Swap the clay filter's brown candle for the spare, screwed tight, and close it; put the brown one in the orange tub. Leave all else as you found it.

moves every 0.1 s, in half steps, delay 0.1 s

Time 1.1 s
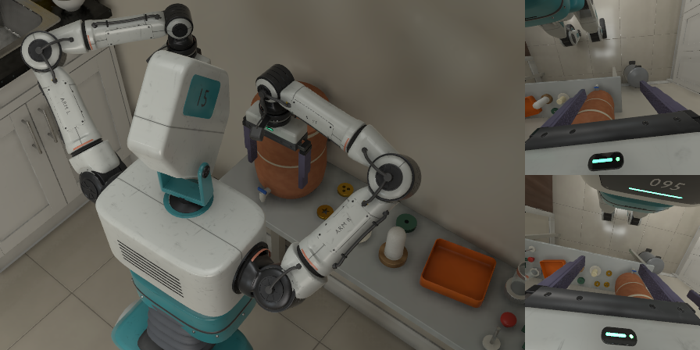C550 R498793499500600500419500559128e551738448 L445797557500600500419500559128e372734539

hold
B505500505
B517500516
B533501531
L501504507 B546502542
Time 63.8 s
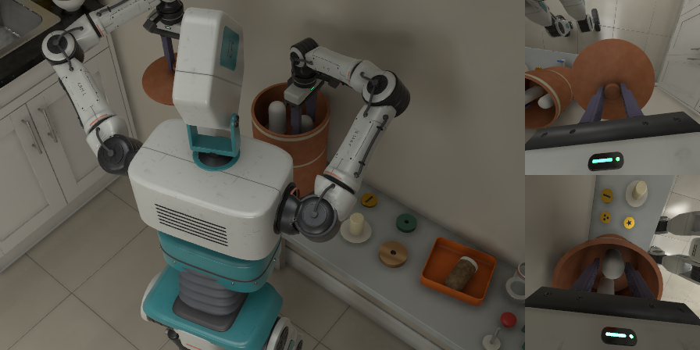C550 R517840580500600500442500419060e558754520 L431809609500600500408500540037e369760571

R501498499500476500500
R501498499500432500500
R501500499500402500500
R500500497500392500500
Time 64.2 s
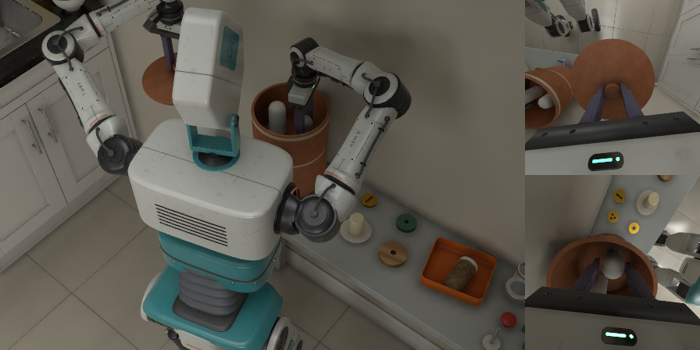C550 R517840580500600500473500404060e559756520 L431809609500600500408500540037e369760571

R500500500500392500500
R500500500500392500500
R500500500500392500500
R501500499500392500500
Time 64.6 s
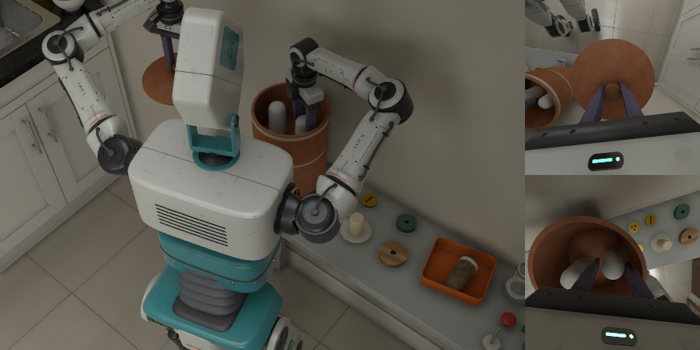C550 R517840580500600500552500415060e561761521 L431809609500600500408500540037e369760571

R501500499500392500500
R499500499500392503500e504512501
R499500499499392501500
R500498500500392500500
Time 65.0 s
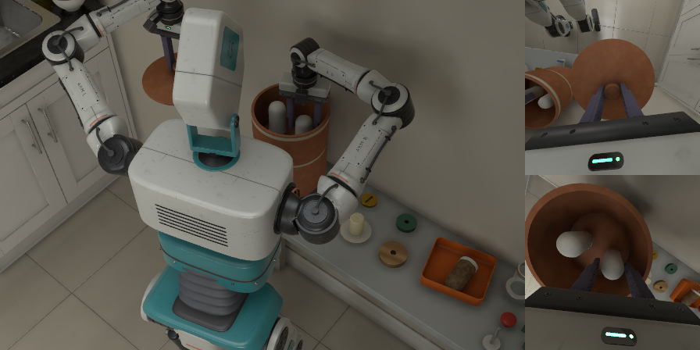C550 R517840580500600500598500481060e563765521 L431809609500600500408500540037e369760571

R500500500500392500500
R501500499500392500500
R500500500501392501500
R500500500501392501500
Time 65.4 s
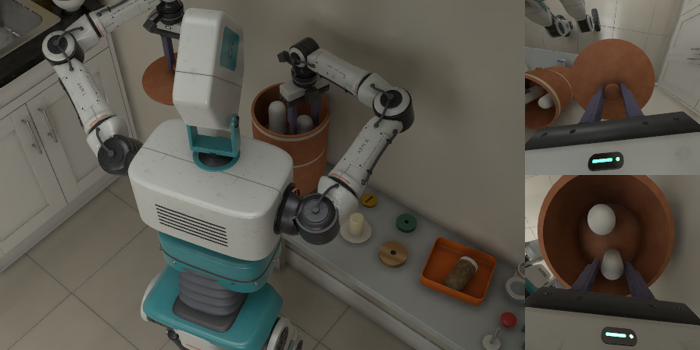C550 R517840580500600500574500568060e564769522 L431809609500600500408500540037e369760571

R501500499500392500500
R500500497500392500500e500506503
R499500499500392500500
R500498500500392500500
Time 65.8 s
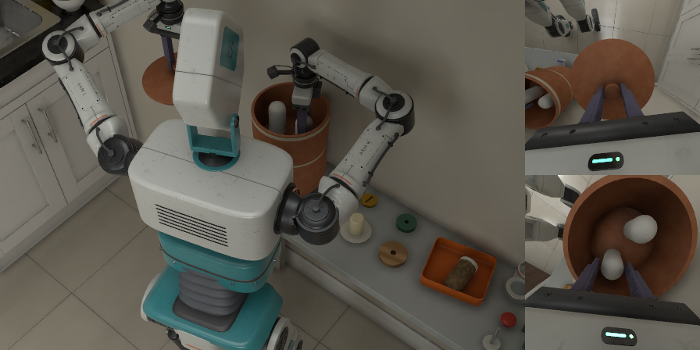C550 R517840580500600500510500599060e565771522 L431809609500600500408500540037e369760571

R501500499500392500500
R500500500500392500500
R500500500500416500500
R500498500500460500500
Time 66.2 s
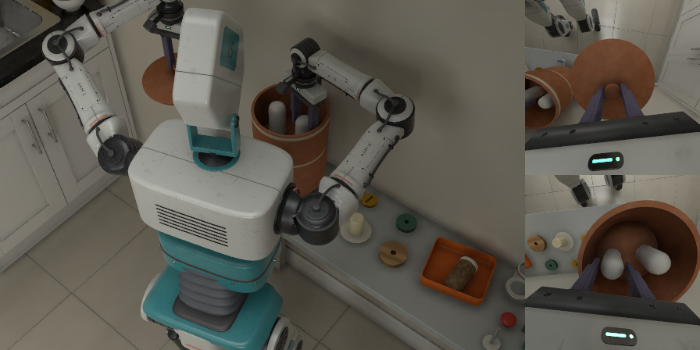C550 R517840580500600500435500576060e566774522 L431809609500600500408500540037e369760571

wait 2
R499500499500500500460
R499500499500500500460
R499500499500500500460
R501500499
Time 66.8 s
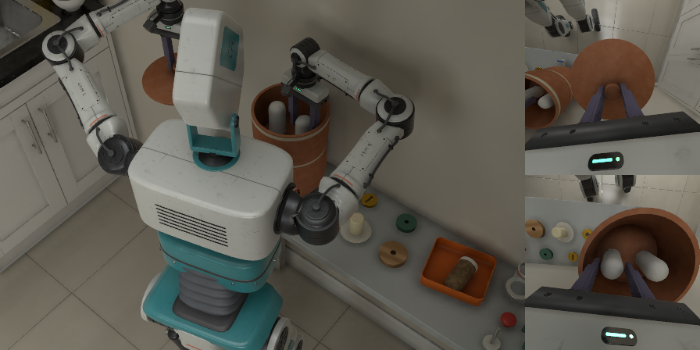C550 R517840580500600500428500569060e566774523 L431809609500600500408500540037e369760571

R501500499500500500460
R499500501500500500490
R500500500500508500490
R500500500500546500490
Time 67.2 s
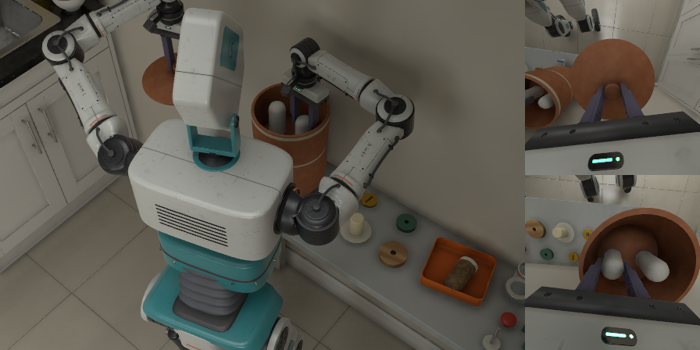C550 R517840580500600500429500570049e565774523 L431809609500600500408500540037e369760571

R500500500500586500500e499488499
R500500500500604500500
R500500500500606500500
R500500500500608500500
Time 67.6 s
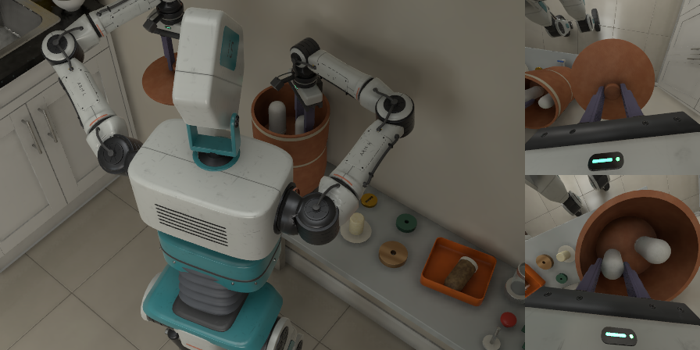C550 R517840580500600500485500599049e565772522 L431809609500600500408500540037e369760571

R500500500500608500500e496484499
R500500500500606500500
R500500500500606500500
R500500500500608500500
